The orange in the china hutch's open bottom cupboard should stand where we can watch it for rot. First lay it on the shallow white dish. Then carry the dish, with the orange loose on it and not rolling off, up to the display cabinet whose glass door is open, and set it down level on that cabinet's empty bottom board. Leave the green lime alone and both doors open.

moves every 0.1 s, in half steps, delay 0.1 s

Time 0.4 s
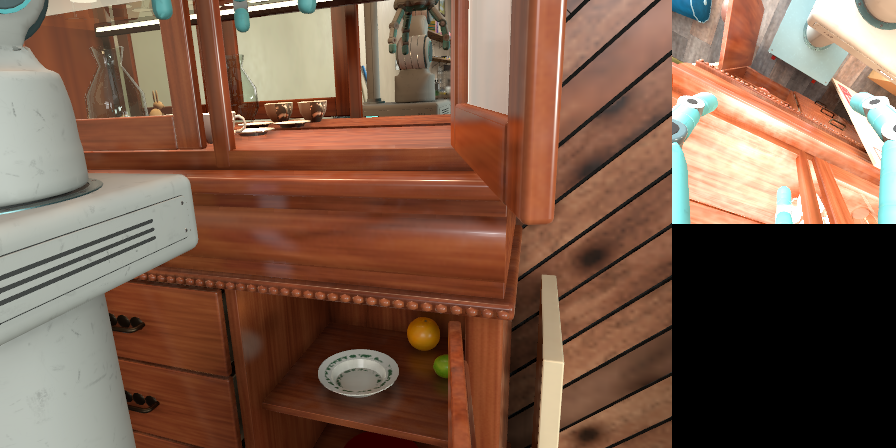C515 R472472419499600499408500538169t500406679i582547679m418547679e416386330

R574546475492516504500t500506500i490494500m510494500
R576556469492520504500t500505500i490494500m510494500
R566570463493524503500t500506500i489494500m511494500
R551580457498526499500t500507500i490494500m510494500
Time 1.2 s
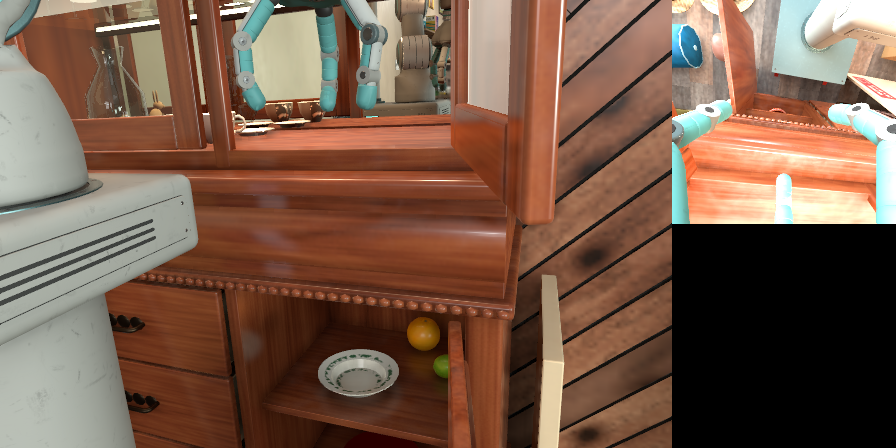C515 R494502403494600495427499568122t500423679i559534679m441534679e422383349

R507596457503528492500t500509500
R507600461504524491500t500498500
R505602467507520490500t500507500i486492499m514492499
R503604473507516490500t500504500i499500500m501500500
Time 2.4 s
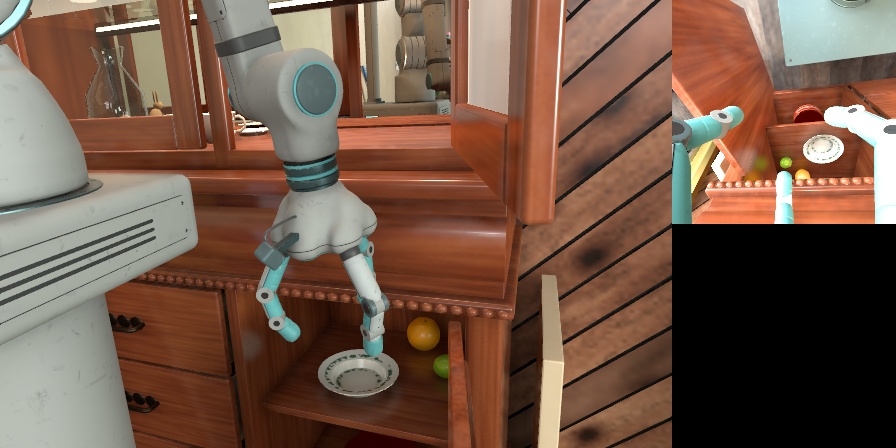C515 R498570390513599510448498586109t500435679i555533678m445533678e452398375

R499572497507500490500
R501550498504500493500
R500526500503500495500
hold
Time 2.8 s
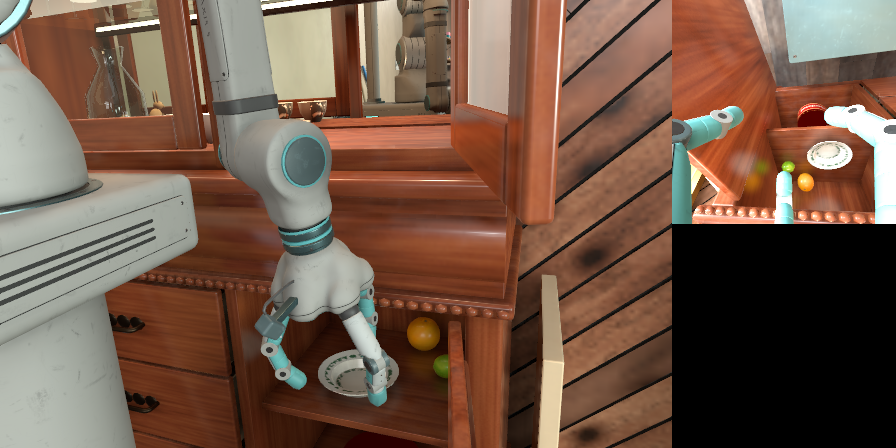C515 R499584390518597514448497585109t500435679i555533678m444533678e463410383

hold
R502500501
hold
R502504504503502499500
R503510509506506499500
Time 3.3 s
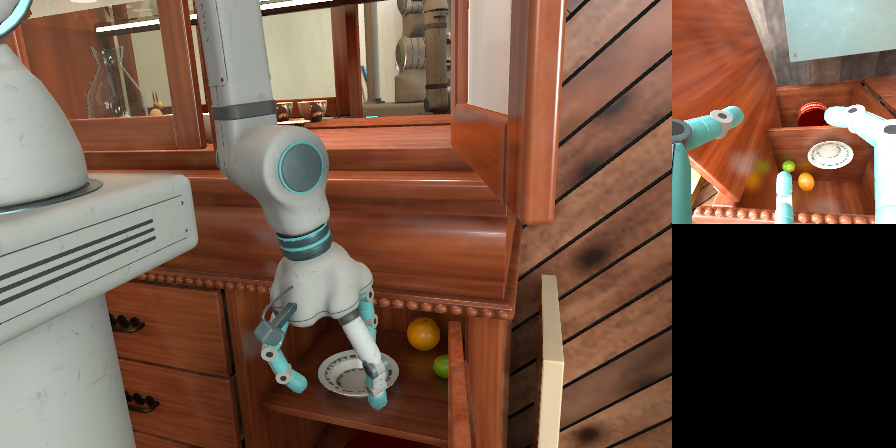C515 R499585390519597515448497585109t500435679i555533678m444533678e463412384

R507520519509514497500
R510530528514520493500
R513538535517522492500
R515542539522524493500
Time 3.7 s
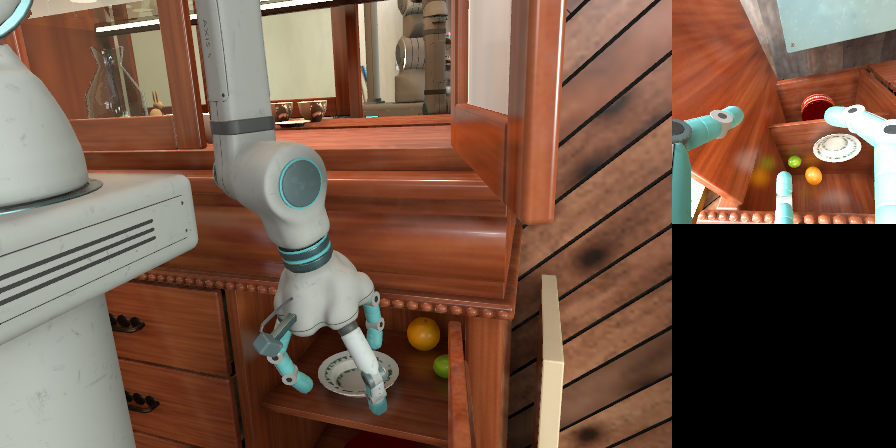C515 R501589394523595520457492590109t500435679i555533678m444533678e466416387

R516544540524528492500
R516546540526528494500
R517544543528524495500
R516542544529522496500
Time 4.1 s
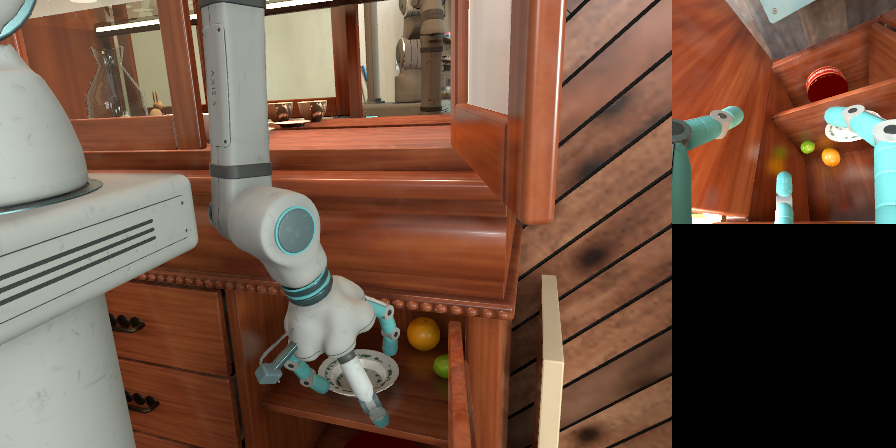C515 R504599403533590530475478594109t500435679i555533678m444533678e469430394

R518542548531520497500
R521540555533518498500
R523534562534514499500
R524530564534510499500
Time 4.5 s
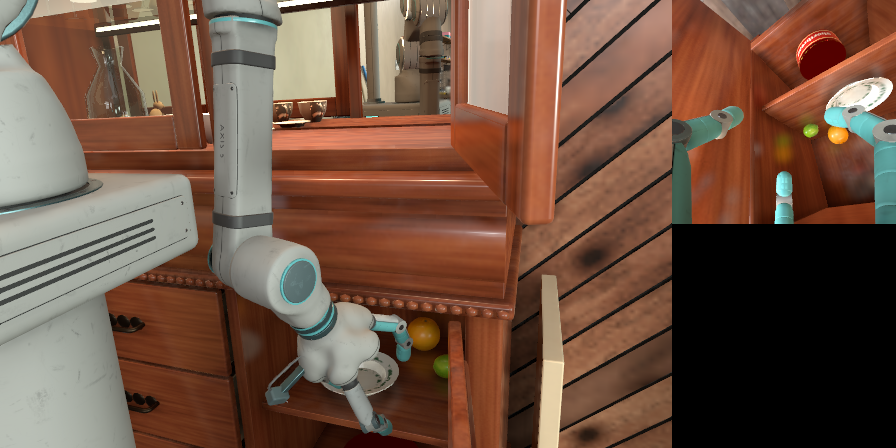C515 R509608415540581543488458590109t500435679i555533678m444533678e472445399

R526528568535506502500
R528526570537504503500
R528524570537502506500
R527524567538500509500
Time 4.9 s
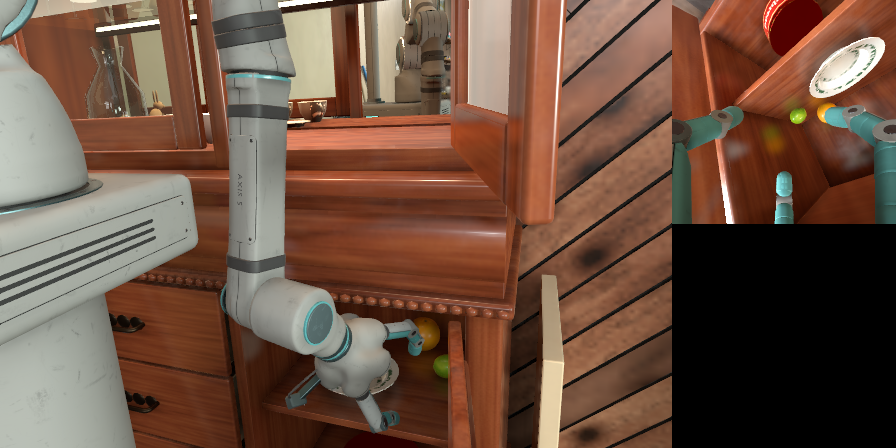C515 R515614430542568560495436576109t500435679i555533678m444533678e475460401

R529522568537498510500
R527522567535496512500
R526520561533496512500
R522518553527496513500
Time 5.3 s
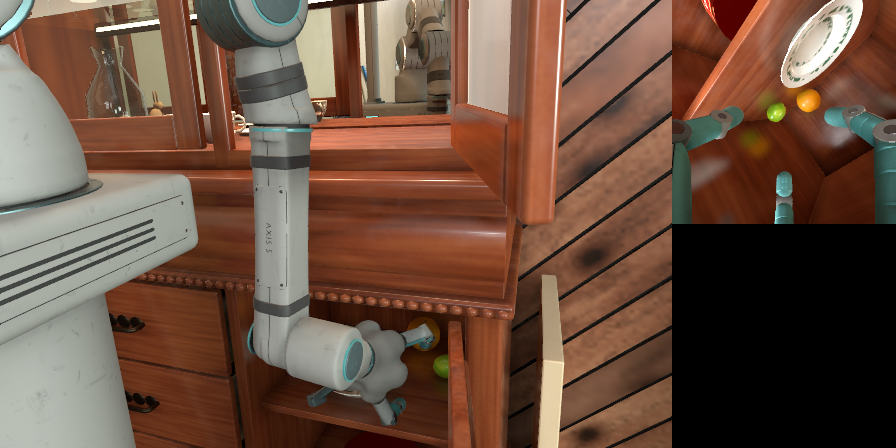C515 R520618446537553577500417556109t500435679i555533678m444533678e479475399

R518514541521496512500
R513510528516496508500
R507504514
hold
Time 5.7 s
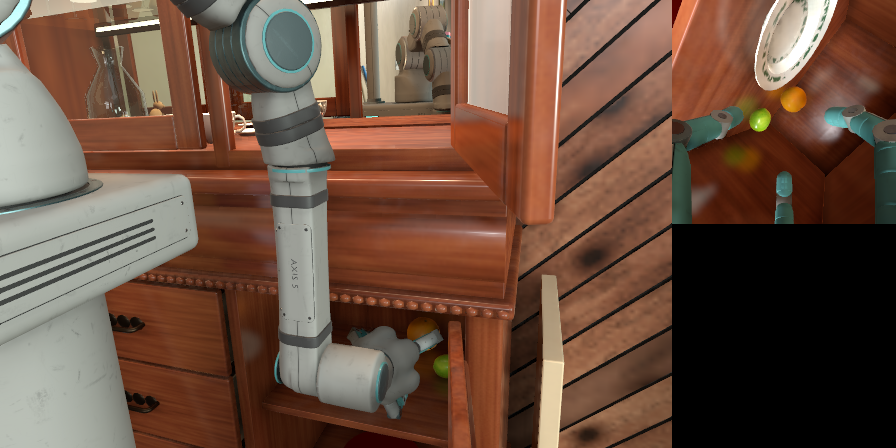C515 R524622455530542586507409542109t500435679i555533678m444533678e482486397

hold
R502500501
hold
R500500500502500501500
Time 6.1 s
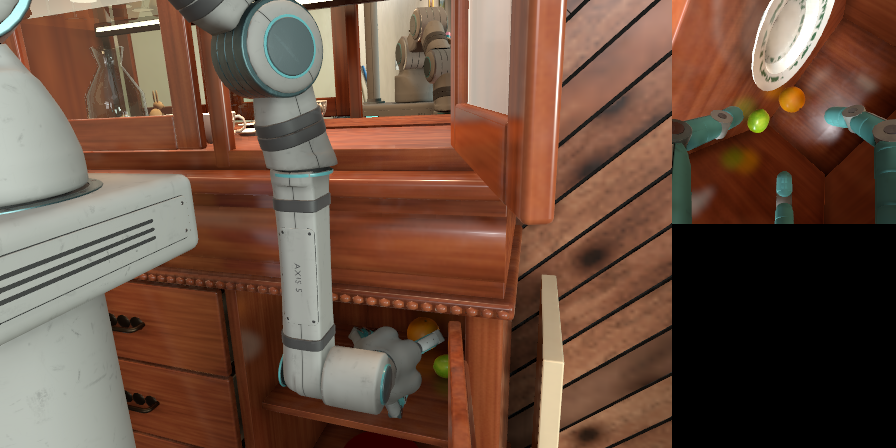C515 R524622456530541586507409541109t500435679i555533678m444533678e482487397

R500500500e488506489
Re476506482
Re475506480
Re476506482
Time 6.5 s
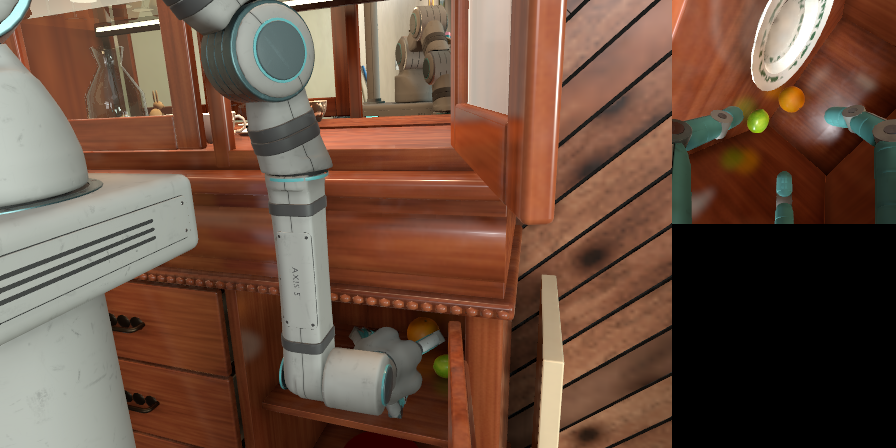C515 R524622456530541586507409541109t500435679i555533678m444533678e480488395

Re476506482
Re475506480
Re475508480
Re475508480
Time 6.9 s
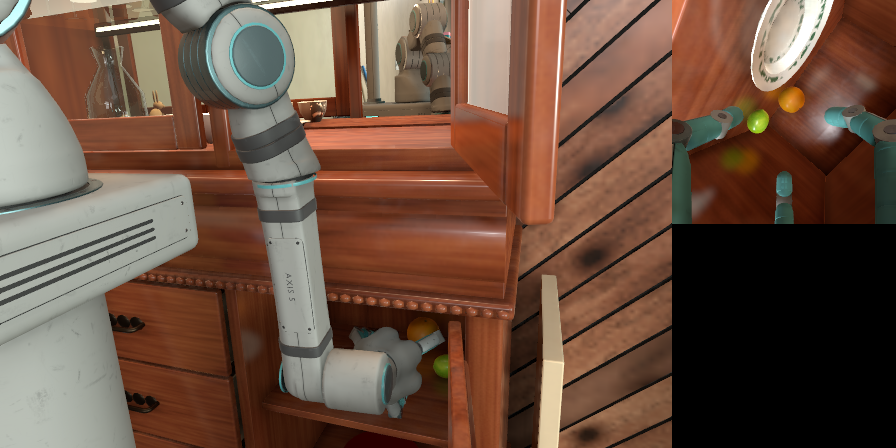C515 R524622456530541586507409541109t500435679i555533678m444533678e474489391

Re475510480
Re475510480
Re473510479
hold
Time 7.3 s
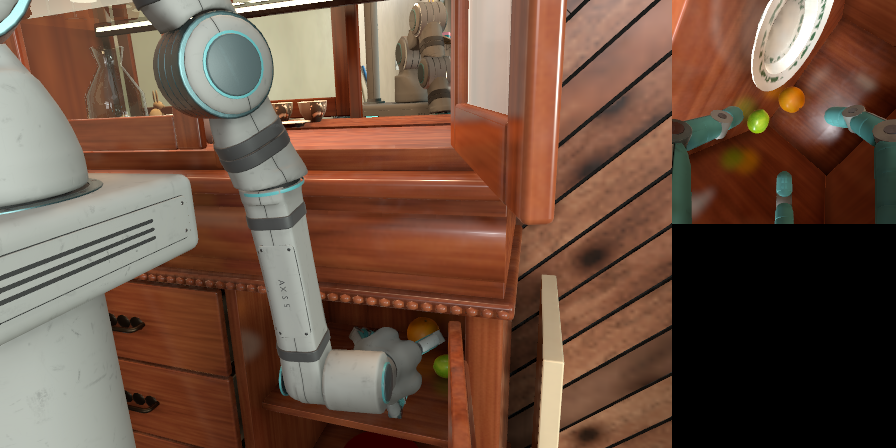C515 R524622456530541586507409541109t500435679i555533678m444533678e469491386

Re488504492
hold
hold
hold
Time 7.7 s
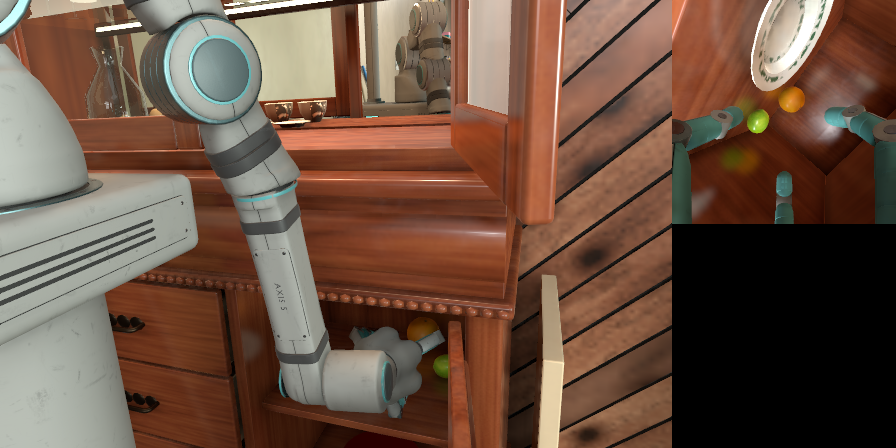C515 R524622456530541586507409541109t500435679i555533678m444533678e466492384

Rm484509500
Rm489506501
Rm490505501
Rm494503501
Rm494503501
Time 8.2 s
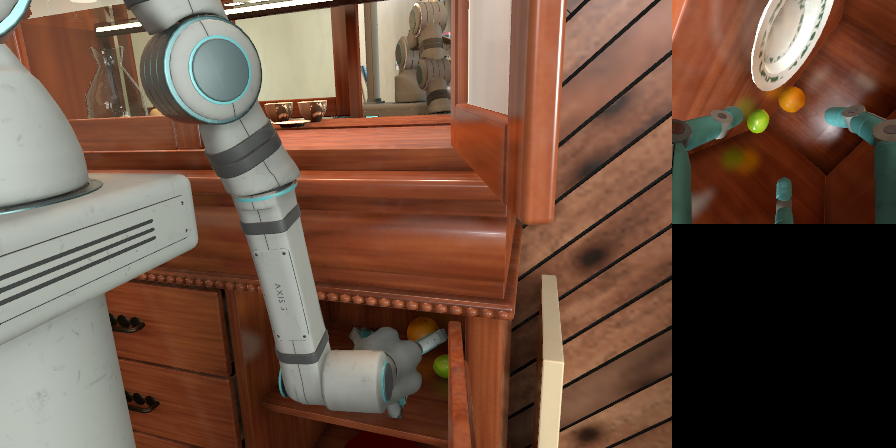C515 R524622456530541586507409541118t500435679i555533678m433539679e466492384

Rm494503501
Rm494503501
Rm494503500
Rm494504500
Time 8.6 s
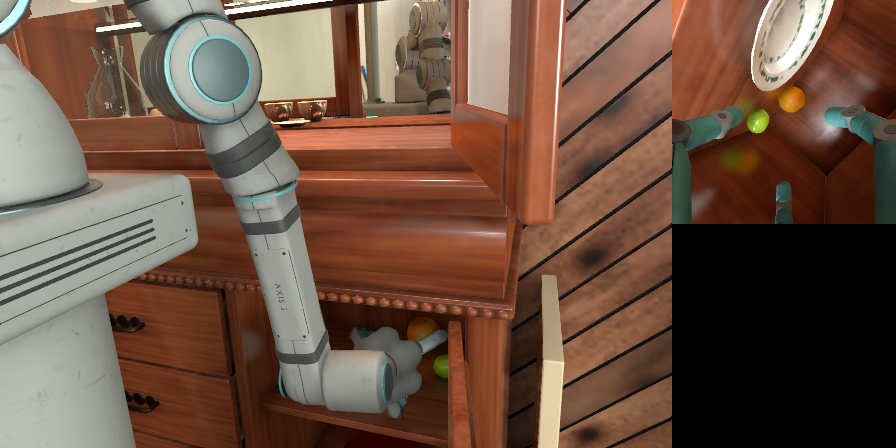C515 R524622456530541586507409541124t500435679i555533678m425543681e466492384

Rm494504500
Rm494503500
Rm494503499
R501500503m494504499
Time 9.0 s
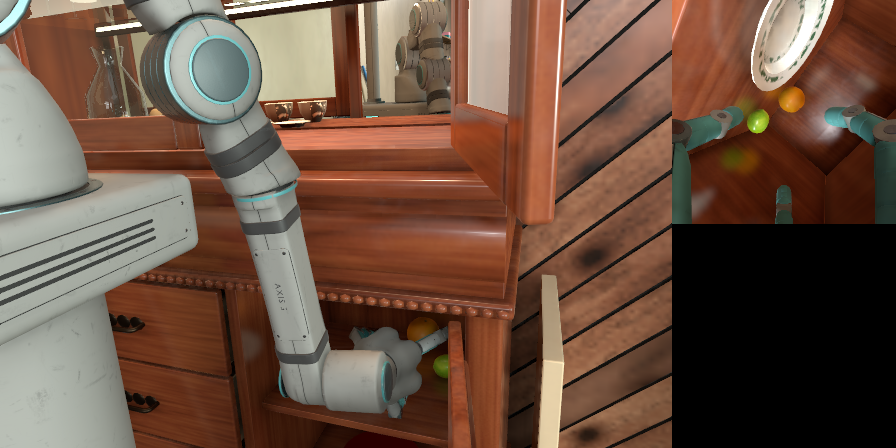C515 R524622456530541586507409541130t500435679i555533678m417548681e466492384

R504502515503498499500m494504499e510508509
R510506528507496500500m494503499e521518519
R515510542509496501500m496502499e528526526
R519512551509494504500e522536525
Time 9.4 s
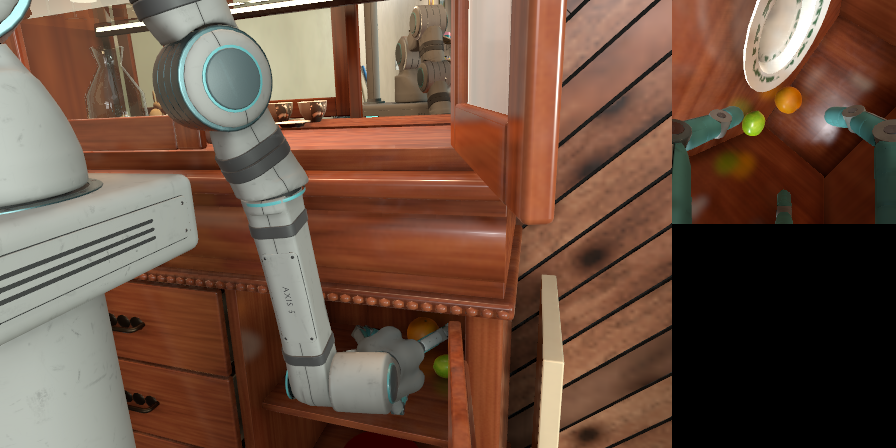C515 R525623460528538588507408537136t500435679i555533678m410552679e468494386

R518512556509494504500
R514512551509494504500
R496508538506496502500
R478504526
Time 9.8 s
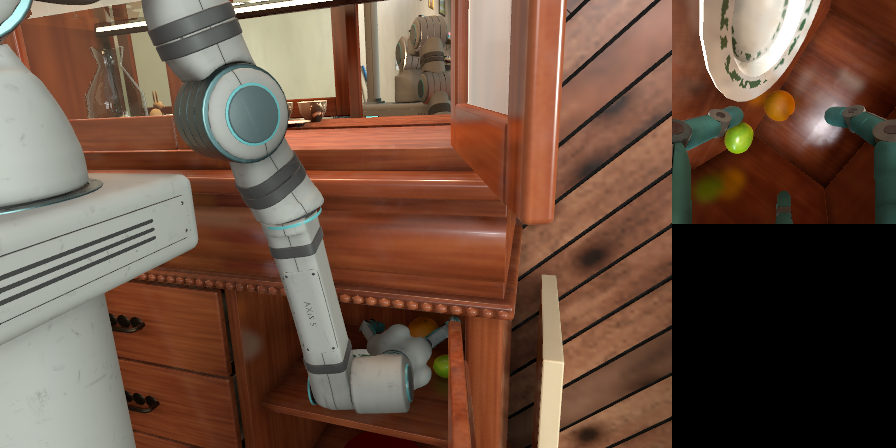C515 R528625471524532592508405531137t500435679i555533678m408553679e471503391

R466500515500500500500
R462498510
R460500509502500501500
R460500509
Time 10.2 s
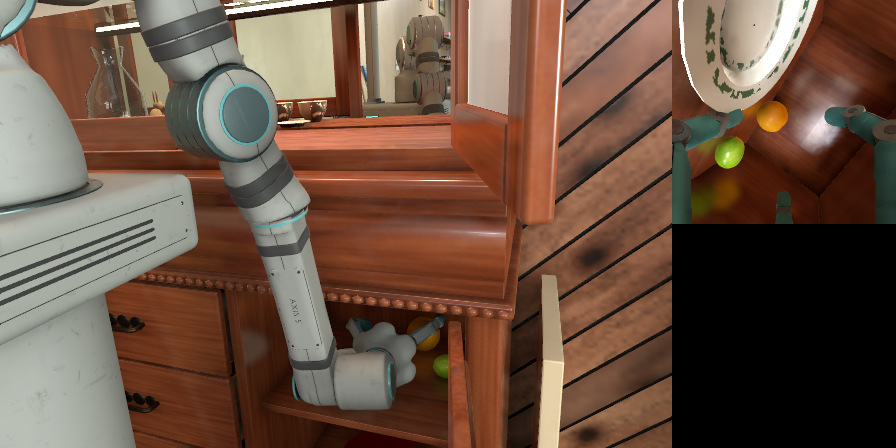C515 R521625475523531592507405530137t500435679i555533678m408553679e468503394

R461500508
R463500509
R473496508502500501500
R487490505504500505500
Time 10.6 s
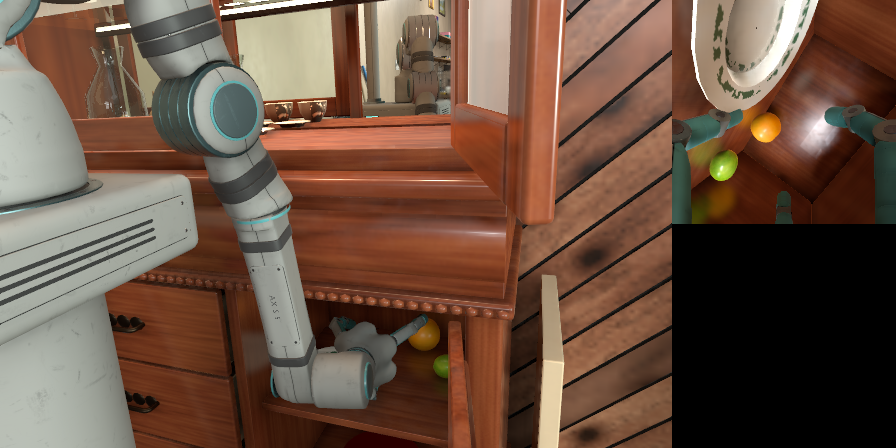C515 R513625477523531592508405530137t500435679i555533678m408553679e464502396

R502480504508502510500
R514472505510502517500
R514474512513498523500
R510482521518496527500
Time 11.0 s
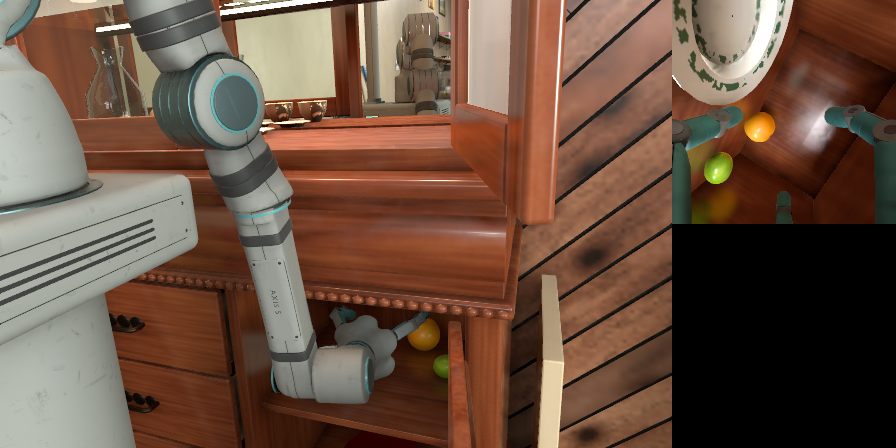C515 R513621478521528594517405524137t500435679i555533678m408553679e464500397

R506488526519494530500
R503492528518492531500
R503492528518492531500
R500492529516492530500
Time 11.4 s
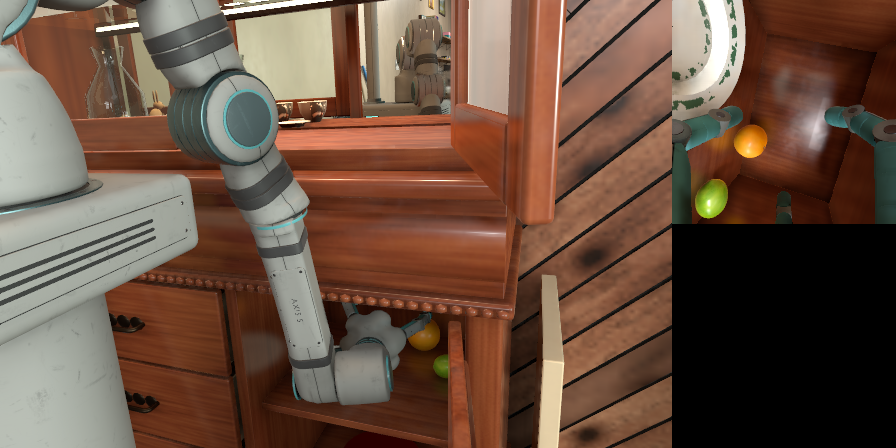C515 R514618485511519598538408513137t500435679i555533678m408553679e468505396

R501492530515492532500
R503492528515490532500e506540494
R501492527513490531500
R502494526510490531500
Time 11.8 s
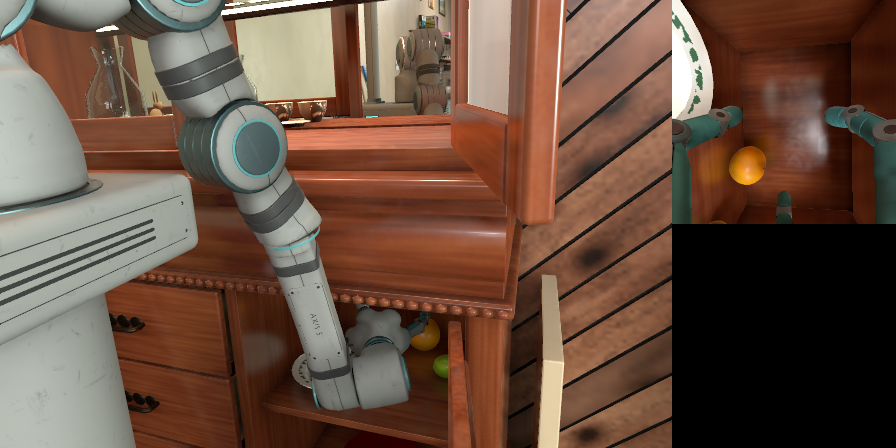C515 R514616491501509600559419506137t500435679i555533678m408553679e470512396

R502494526510490528500
R500494522509490526500e516526508
R502494516507492519500e515516510
R502496511504496512500
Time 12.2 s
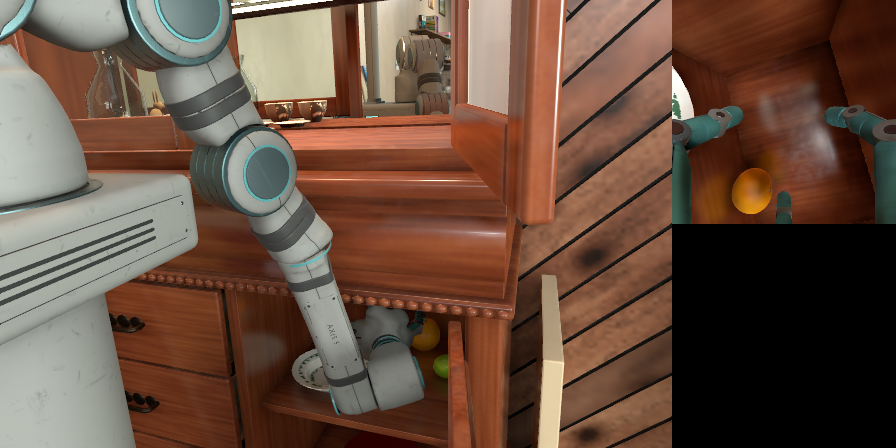C515 R514614496493501600574433506137t500435679i555533678m408553679e472520396

R499500504501498506500
hold
hold
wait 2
Re488510489
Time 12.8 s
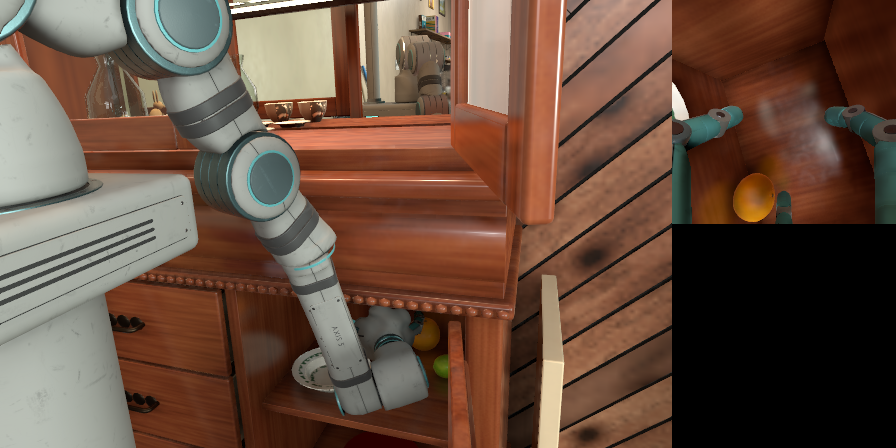C515 R514614497491500600576436507137t500435679i555533678m408553679e473521397

Re481518482
Re479518481
Re481518482
hold
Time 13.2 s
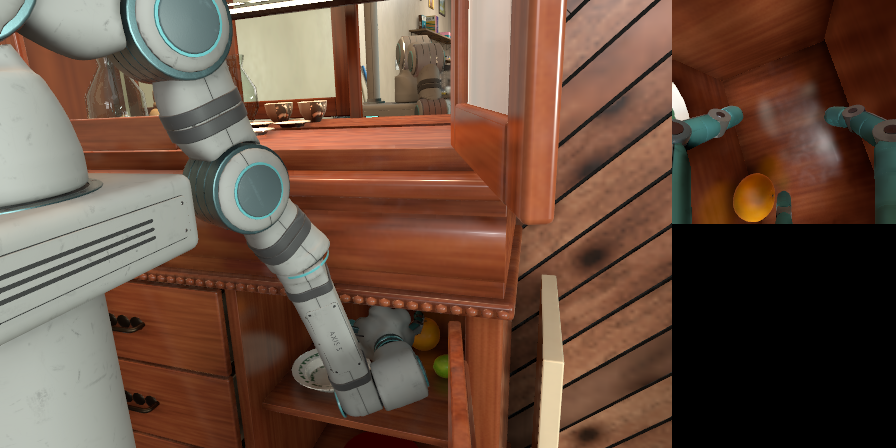C515 R514614497491500600576436507137t500435679i555533678m408553679e469524394

Re493508493
hold
hold
hold
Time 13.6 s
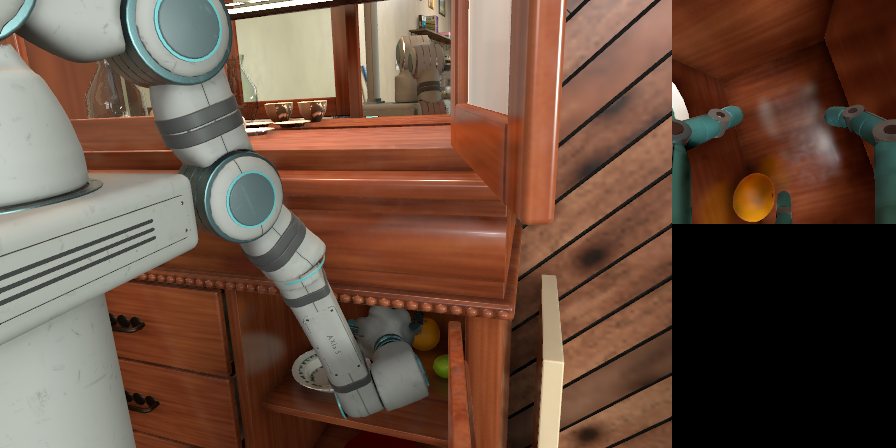C515 R514614497491500600576436507137t500435679i555533678m408553679e467526392

R501502503
R503504507499500497500
R502506508499500494500e506500509
R502506508497500493500e508496510
R502506508497500493500e507500507
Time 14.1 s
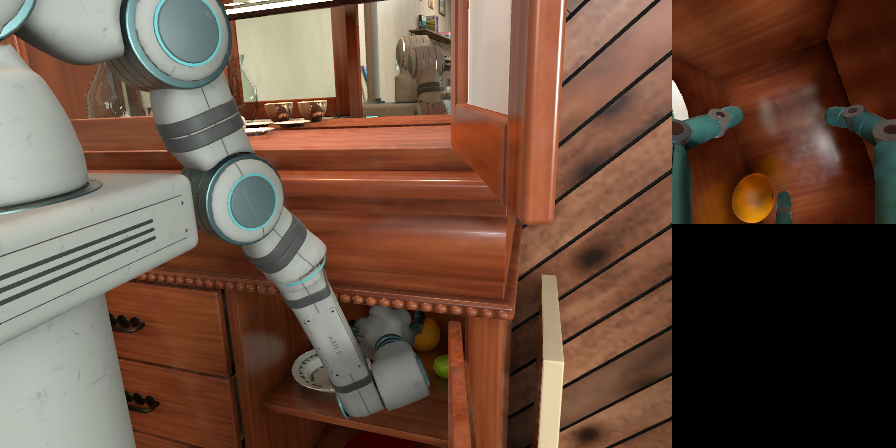C515 R514615498491501600575434507137t500435679i555533678m408553679e468527393

R502506508e506502506
R502508508498500496500e506504506
R503506509497498493500e506502506
R503508507497498493500e504502505
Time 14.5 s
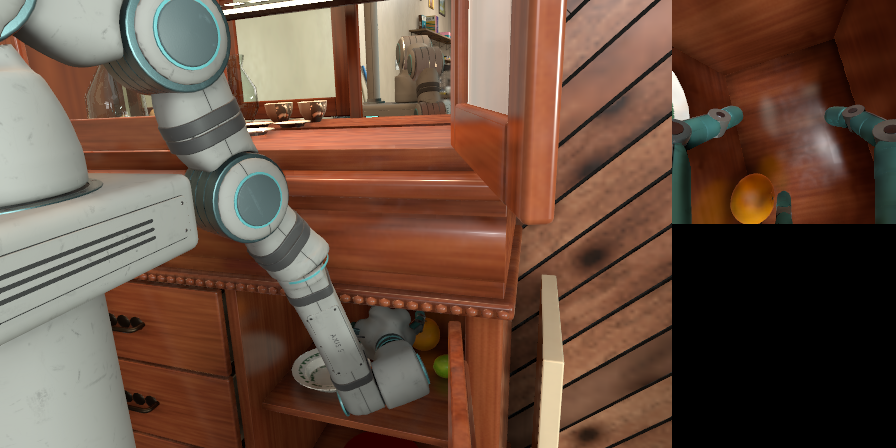C515 R515617500491502600572431508137t500435679i555533678m408553679e469527394

R503508507498500496500e504502505
R502506508498500496500e503502507
R502506508499500494500e503504507
R502508508e503504507
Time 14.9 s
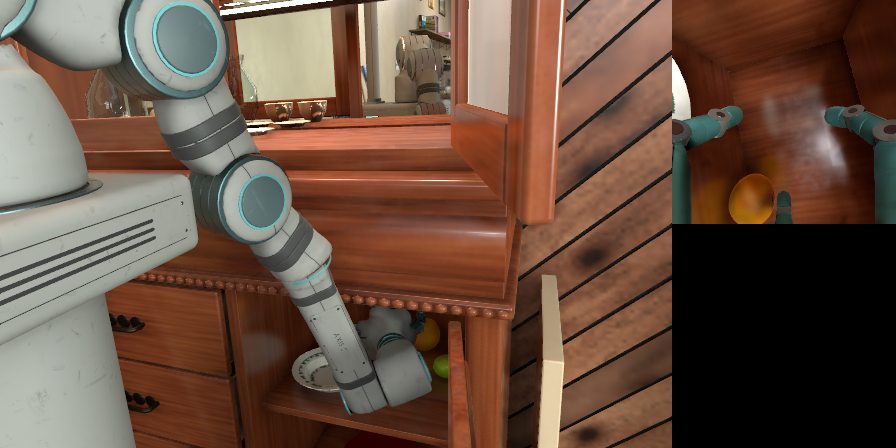C515 R515618502490504599569429510137t500435679i555533678m408553679e470528395

R503506509499500497500
R504506508
R503506507e506502506
R502506504e508498510
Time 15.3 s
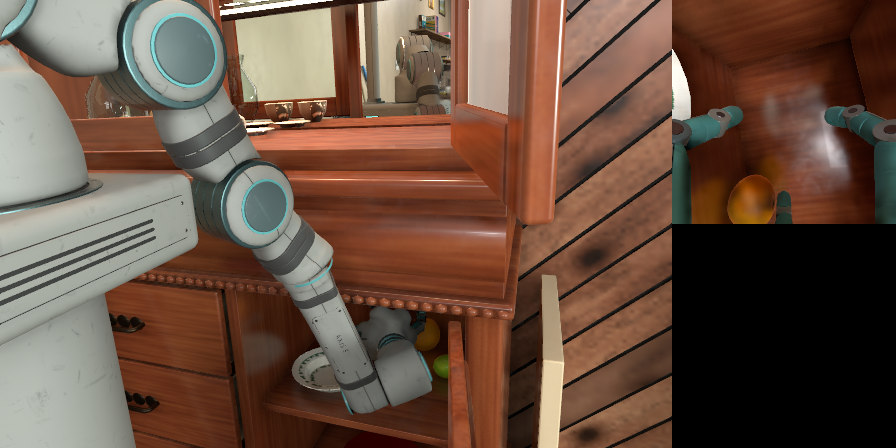C515 R516620504490504599567427510137t500435679i555533678m408553679e470530396

R503504502e507498507
R500506500e506498506
R500506500e504498505
R502504501e504498505
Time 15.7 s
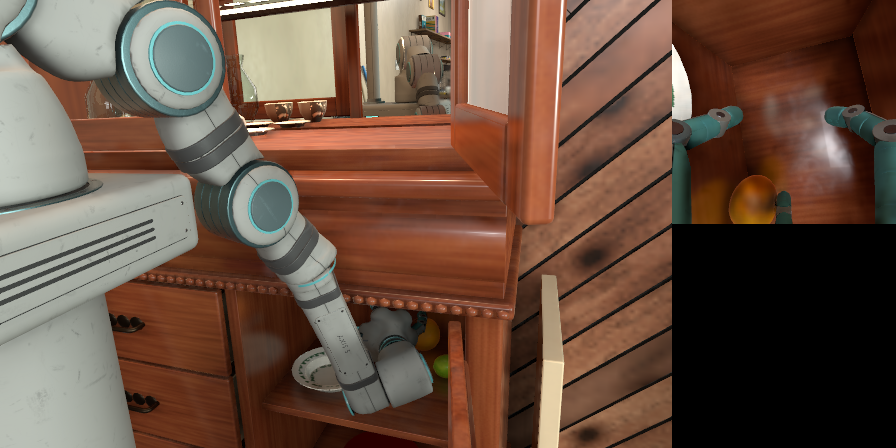C515 R516621505490504599568427510137t500435679i555533678m408553679e472530398

R502502501
R500502500
hold
hold
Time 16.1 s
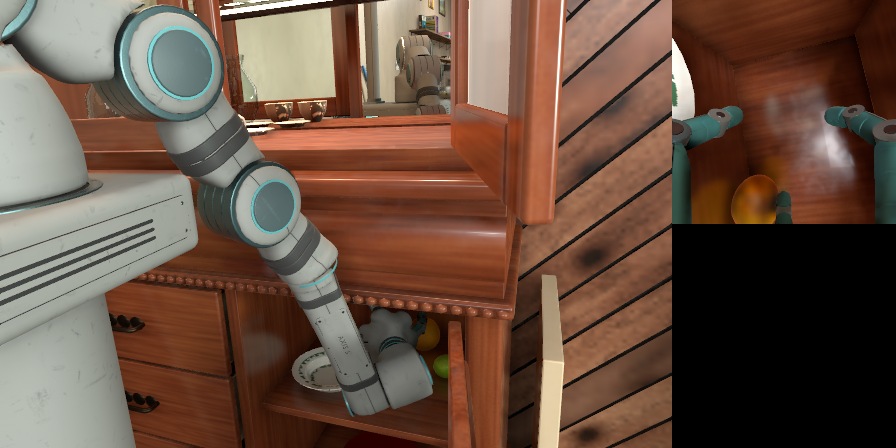C515 R516622505490504599568427510137t500435679i555533678m408553679e472530399

R500502500
R500504500
hold
hold
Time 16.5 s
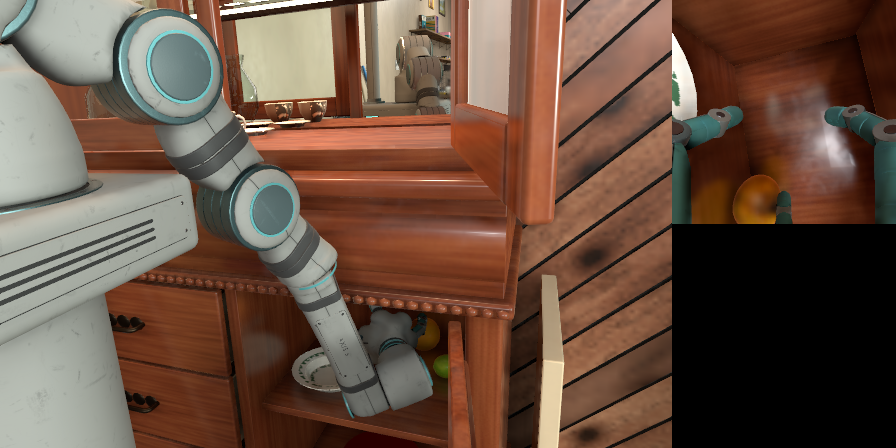C515 R516623505490504599568427510137t500435679i555533678m408553679e472531398

hold
R500502500499500502500
R500502500498500503500
hold
Rm499499500
Rm498498500
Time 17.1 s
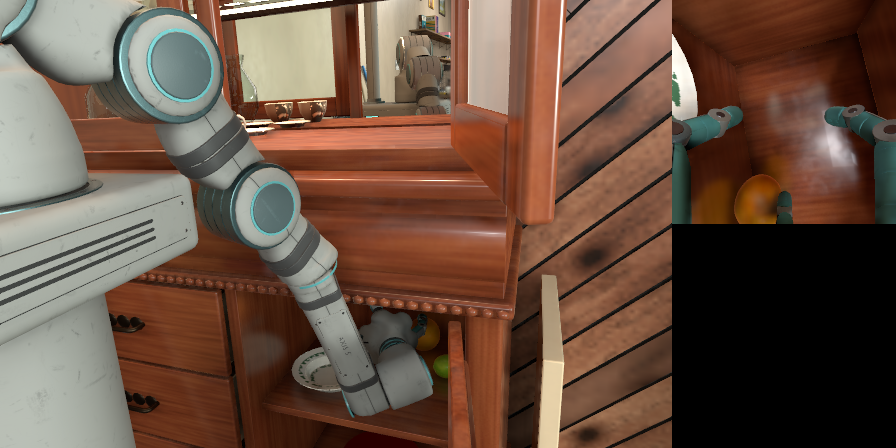C515 R516623505490505599568428510137t500435679i555533678m409554679e472530399

Rm498497500
Rm497496500
Rm497496500
hold
R500500500501500503500
Rm498497499
Rm498498498
R498502499m498499498
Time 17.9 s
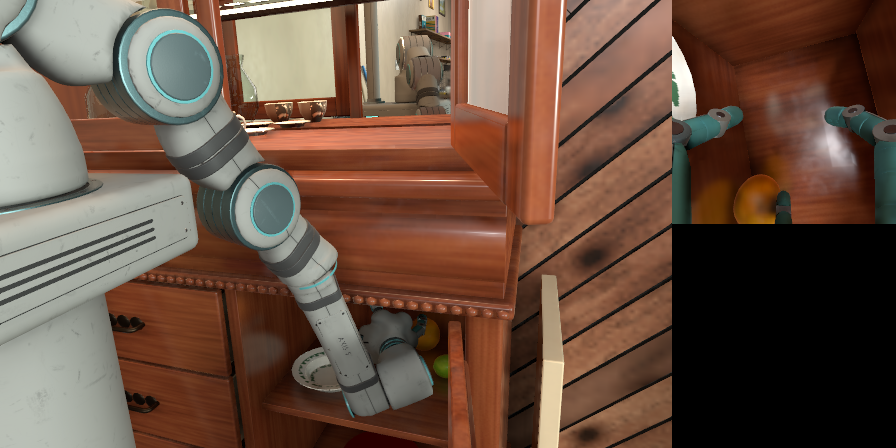C515 R516623505490505599568428510137t500435679i555533678m408552679e472531398

R494500494499500504500m498501498
R492498487500502507500m497502499
R490496483499502509500m497501500
R487496484499502512500m500498502
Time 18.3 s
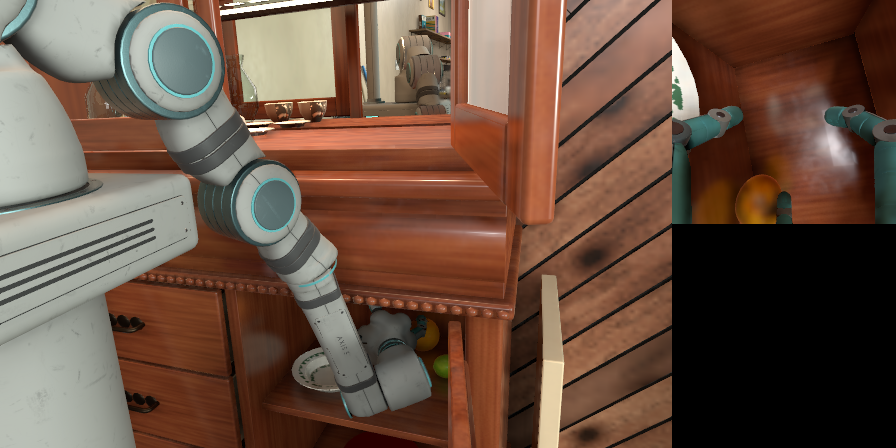C515 R515622503491505599570429510137t500435679i555533678m409553678e472529399

R488496482499502512500m501495503
R488498482500500510500m500494502
R488498485500500510500m497493501
R490500486499500509500m495495499
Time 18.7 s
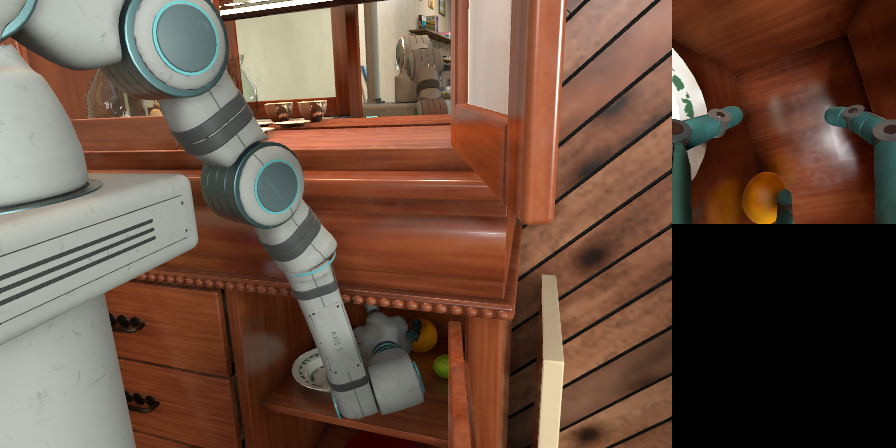C515 R513621500492504600575434509136t500435679i555533678m411552681e473524400

Rm492497497
Rm490500494
R502498501501500503500m493505494
Rm495508494
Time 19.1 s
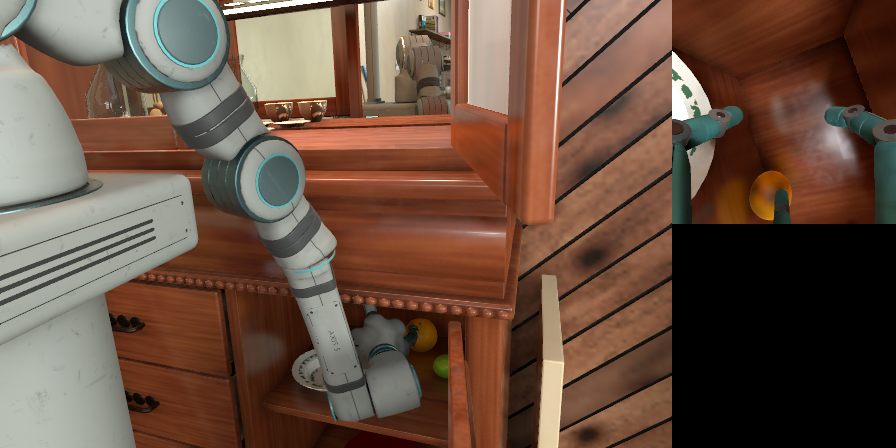C515 R512622498492505600577436509136t500435679i555533678m408549680e474523400

R500500500m497510496
Rm502507500
Rm504499503
Rm504495504
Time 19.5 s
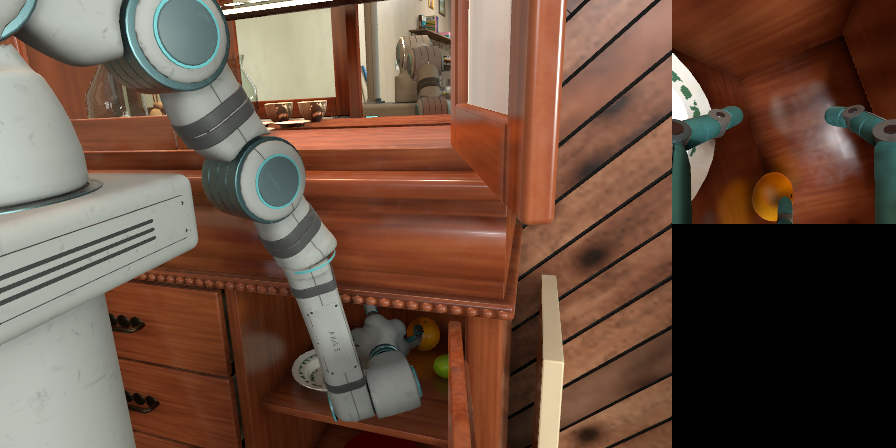C515 R512622498492505600577437509142t500435679i555533678m404559674e474523400

Rm503494503
Rm502497502
hold
hold
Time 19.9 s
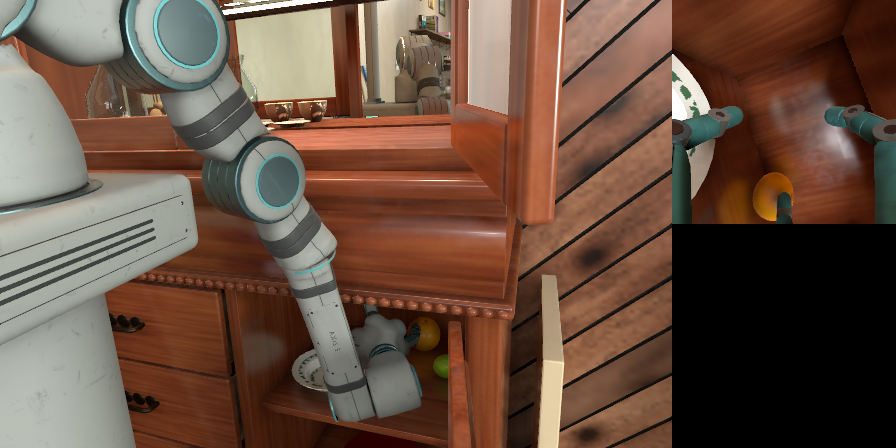C515 R512621498492504600577437509138t500435679i555533678m408554678e474523400

hold
R513500495500502500500
R528500490497502501500
R542500485495502504500
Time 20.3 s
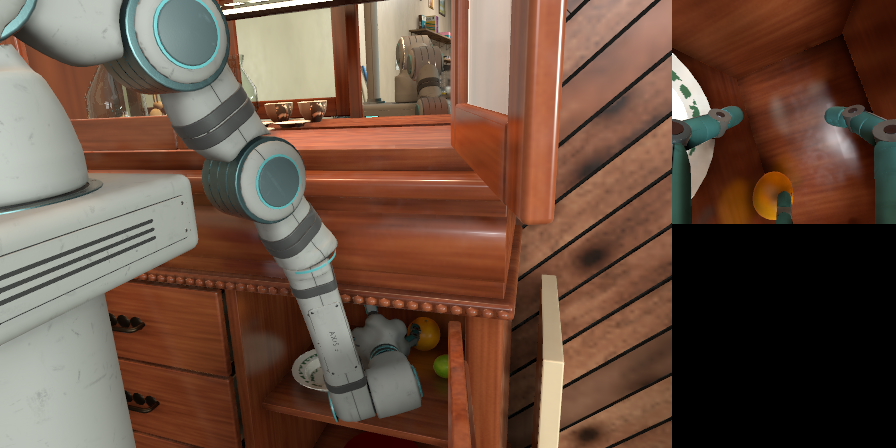C515 R513622497492504600578437509137t500435679i555533678m408553679e474523400

R549500485495504504500
R547504495496504499500
R538508509495502497500
R527508518494500494500
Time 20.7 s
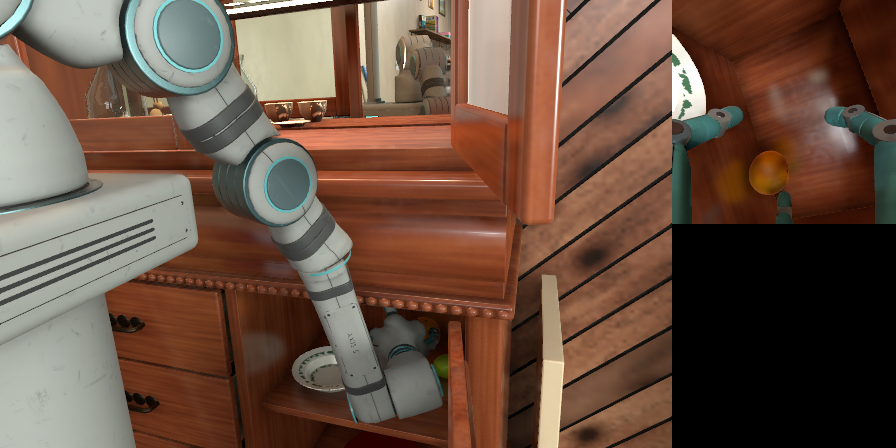C515 R523622495495508600579439509137t500435679i555533678m408553679e478524397

R517510521494500494500
R513508521496500495500
R509508516498500496500
R506504509498500496500
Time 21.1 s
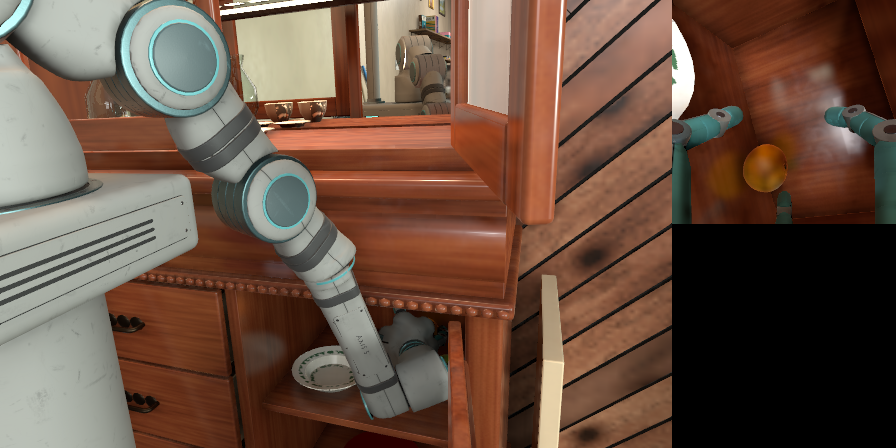C515 R527624499494511599576436511137t500435679i555533678m408553679e477529396

hold
hold
hold
R494502501498498499500
